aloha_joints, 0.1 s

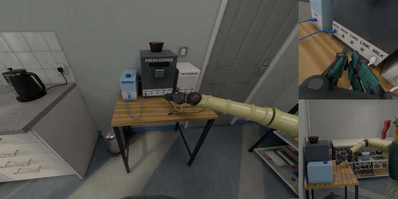R joints 90 60 86 116 50 26 42, 825 -147 81, 71 57 -41, 63 -78 0, 12. Torso joints 520. Camera 138 0 535, 82 0 -57, 1 -100 0
[1.566, 1.048, 1.493, 2.020, 0.872, 0.450, 0.731, 0.10, 0.520]

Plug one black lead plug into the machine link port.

[1.482, 1.007, 1.594, 2.041, 0.647, 0.635, 0.973, 0.00, 0.519]
